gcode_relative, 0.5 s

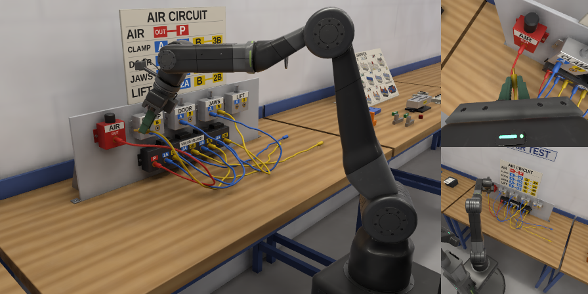R 605 323 225, 38 32 -87, 64 -77 0, 12. Base. Camera -362 846 555, 73 -59 -34, -64 -77 -1

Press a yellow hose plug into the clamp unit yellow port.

G91 G1 X30.9 Y-89.3 Z-10.6 A0.2 B0.2 C-26.2 S0.0
